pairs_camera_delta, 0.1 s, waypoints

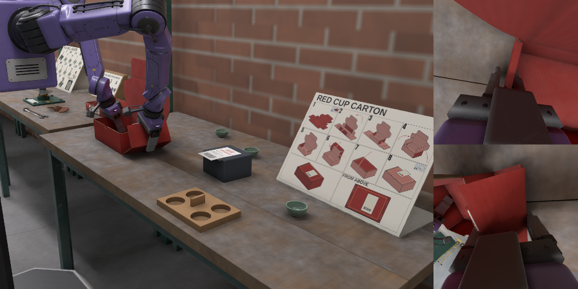R -257 -18 1509, -29 72 63, 52 67 -52, 80. L -408 -67 1757, 23 77 59, 64 33 -70, 26. Base. Camera 509, 2 -95 -31

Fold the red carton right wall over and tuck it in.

R: position x=-10 y=-22 z=+3 rotation rx=+1.3 ry=-0.4 rz=+1.0 grip=+4 | L: position x=+0 y=+5 z=+4 rotation rx=+0.6 ry=+0.0 rz=-0.7 | base forward=+0 left=+0 turn_left=+0.0
